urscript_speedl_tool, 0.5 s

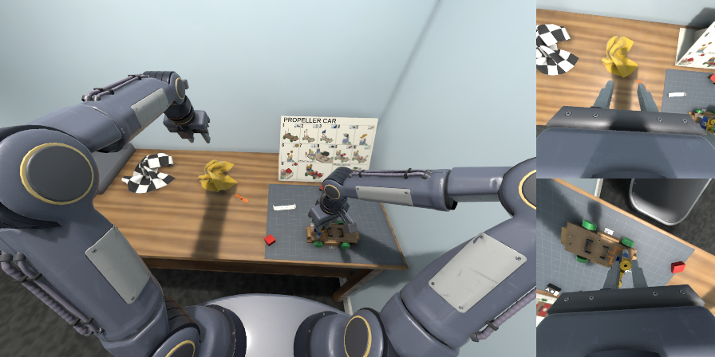R 182 605 323, 0 100 0, -91 0 -43, 20. L -225 396 529, 2 91 41, 100 0 -5, 43. Base. Camera 727, 0 75 67, 100 0 0

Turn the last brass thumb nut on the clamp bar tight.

speedl(in_tool([0.000, 0.001, -0.001, -0.01, 0.01, 2.01]), a=5) # right
rq_move(230) # right
speedl(in_tool([0.000, 0.000, 0.000, 0.00, 0.00, 0.00]), a=5) # left
rq_move(154) # left
set_base([0.000, 0.000, 0.000])
